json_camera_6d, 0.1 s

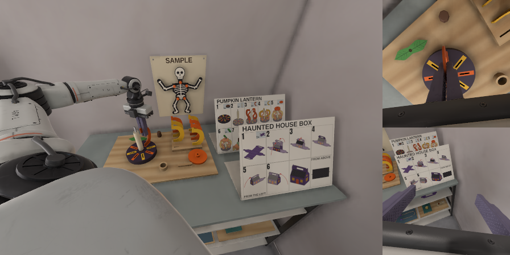R 416 127 -136, 20 -1 98, 94 28 -19, 128. L -249 31 683, 0 81 59, 94 20 -28, 4. Base. Head 47 36. Camera 536, 0 -81 -58
{"right": {"position": [0.416, 0.127, -0.136], "rotation": [0.276, -0.959, -0.062, 0.941, 0.283, -0.187], "gripper": 0.128}, "left": {"position": [-0.249, 0.031, 0.683], "rotation": [0.350, -0.550, 0.759, 0.937, 0.203, -0.284], "gripper": 0.004}, "base": [0.000, 0.000, 0.000], "head": [0.827, 0.624]}

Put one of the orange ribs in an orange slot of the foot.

{"right": {"position": [0.416, 0.127, -0.136], "rotation": [0.276, -0.959, -0.062, 0.941, 0.283, -0.187], "gripper": 0.128}, "left": {"position": [-0.249, 0.032, 0.684], "rotation": [0.350, -0.549, 0.759, 0.937, 0.203, -0.285], "gripper": 0.019}, "base": [0.000, 0.000, 0.000], "head": [0.827, 0.624]}
